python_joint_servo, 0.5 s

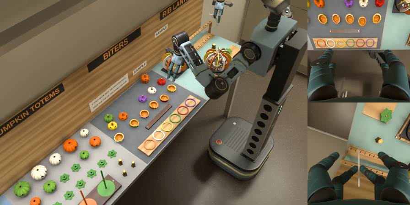R joints 100 51 -103 80 97 -85 -82, 547 -310 214, 1 -1 -100, -35 94 -1, 87, tips 19 -52 131, 19 51 131, -19 8 129, -19 -8 129. L joints -63 83 90 112 98 -115 107, 338 458 340, 0 0 -100, 0 -100 0, 112, tips 19 66 131, 19 -66 131, -19 -66 131, -19 66 131. Torso joints 739. Base. Camera -385 1499 1514, 44 -50 -75, -76 -64 -2
right.servo_j([1.742, 0.883, -1.799, 1.400, 1.685, -1.490, -1.430])
right.gripper.move(0.087)
right.move_thumb(0.019, -0.052, 0.131)
right.move_index(0.019, 0.051, 0.131)
right.move_middle(-0.019, 0.008, 0.129)
right.move_ring(-0.019, -0.008, 0.129)
left.servo_j([-1.098, 1.453, 1.565, 1.959, 1.706, -2.016, 1.872])
left.gripper.move(0.112)
left.move_thumb(0.019, 0.066, 0.131)
left.move_index(0.019, -0.066, 0.131)
left.move_middle(-0.019, -0.066, 0.131)
left.move_ring(-0.019, 0.066, 0.131)
torso.move(0.739)
base.move(0.000, 0.000, 0.000)

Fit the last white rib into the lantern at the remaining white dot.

right.servo_j([1.794, 0.844, -1.745, 1.656, 1.711, -1.558, -1.975])
right.move_middle(-0.019, 0.003, 0.127)
right.move_ring(-0.019, -0.003, 0.127)
left.servo_j([-1.097, 1.454, 1.567, 1.958, 1.707, -2.017, 1.872])
torso.move(0.738)
